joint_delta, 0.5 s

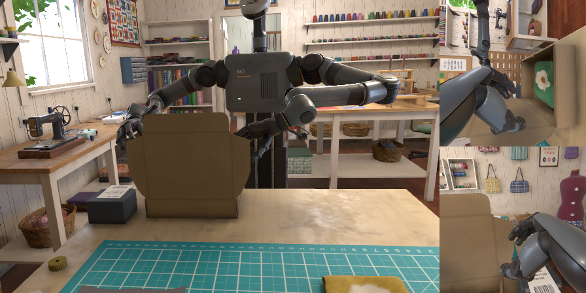R joints -19 66 0 123 43 -15 64, 555 -322 217, 46 61 -65, 89 -28 37, 48, tips 17 15 123, 26 79 125, 6 79 124, -15 79 121. L joints 44 66 -52 123 103 -33 -87, 522 21 183, 57 -44 -69, 50 86 -13, 50, tips 17 -14 124, 27 -80 125, 6 -80 125, -16 -80 121. Torso joints 778. Base. Camera 1529 218 470, -93 -26 -24, -26 97 -4

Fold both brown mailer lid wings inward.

R630581405402703519554501t500500500i500500500m500500500r500500500 L396483651423697409127501t500500500i500500500r500500500 B500500500
